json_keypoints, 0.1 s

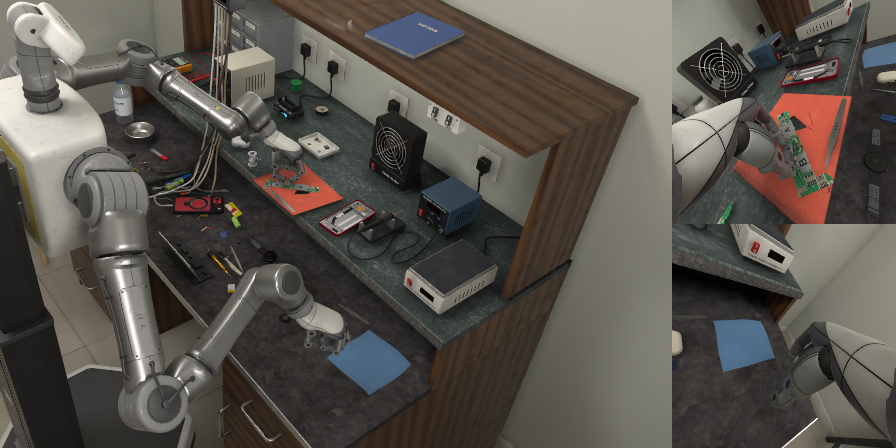R 388 -520 134, 0 0 -100, 69 -72 0, 8, tips 17 33 122, 19 68 124, 7 47 80, -11 44 71. L 673 -12 177, -4 -11 -99, -70 71 -5, 0, tips 18 -40 122, 19 -62 123, 7 -47 72, -11 -45 64. Base. Camera -344 -1241 1341, 55 55 -63, 75 -65 9
{"right": {"points": [387.8, -519.8, 253.9, 378.3, -509.7, 133.9, 397.7, -529.8, 133.9], "thumb": [16.8, 33.3, 122.4], "index": [18.6, 68.0, 123.9], "middle": [7.2, 47.0, 80.1], "ring": [-10.7, 43.8, 71.4]}, "left": {"points": [678.0, 0.4, 296.5, 665.9, -5.1, 176.8, 679.9, -19.3, 177.7], "thumb": [17.9, -39.8, 122.2], "index": [19.1, -62.0, 123.2], "middle": [7.1, -47.3, 71.7], "ring": [-10.7, -44.6, 63.7]}, "base": [0.0, 0.0, 0.000]}

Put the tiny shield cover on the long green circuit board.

{"right": {"points": [388.0, -519.9, 253.7, 378.4, -509.7, 133.7, 398.0, -530.0, 133.8], "thumb": [16.5, 32.7, 122.4], "index": [18.6, 67.8, 123.9], "middle": [7.1, 47.0, 80.3], "ring": [-10.7, 43.8, 71.5]}, "left": {"points": [677.9, 0.6, 296.5, 666.0, -4.8, 176.8, 680.0, -19.0, 177.7], "thumb": [17.7, -42.9, 120.8], "index": [19.6, -58.7, 121.7], "middle": [7.1, -47.3, 71.6], "ring": [-10.6, -44.6, 63.6]}}
